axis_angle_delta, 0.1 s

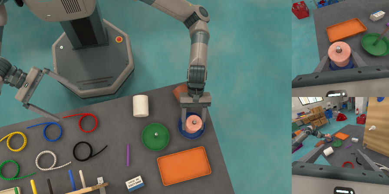R 541 -17 275, 50 75 -43, 69 -64 -32, 128. L 674 482 50, 71 -9 -70, -13 -99 0, 69. Camera 838 237 1356, -25 4 -97, 15 99 1

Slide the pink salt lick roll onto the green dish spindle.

right position: 0.0 0.0 0.0; rotation: 0.69 -0.72 0.08 0.1
left position: 0.0 0.0 1.0; rotation: -0.74 0.67 -0.04 0.1; gripper: 5.9
